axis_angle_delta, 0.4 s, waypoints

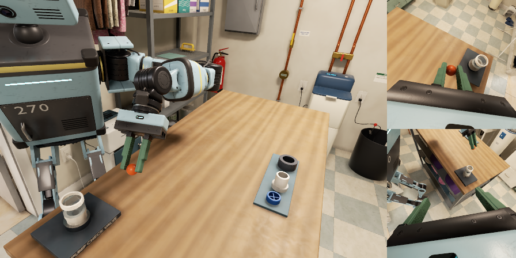R 401 -232 1111, 7 76 -64, 93 18 31, 110. L 552 184 999, 55 -43 -71, -61 -79 -1, 24. Base. Camera 971 118 1328, -78 40 -49, 43 90 5

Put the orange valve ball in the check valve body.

right position: 0.0 0.0 0.0
left position: -0.9 -10.3 0.2; rotation: 0.04 0.08 -1.00 0.9; gripper: 0.0
base: 0.0 0.0 0.0
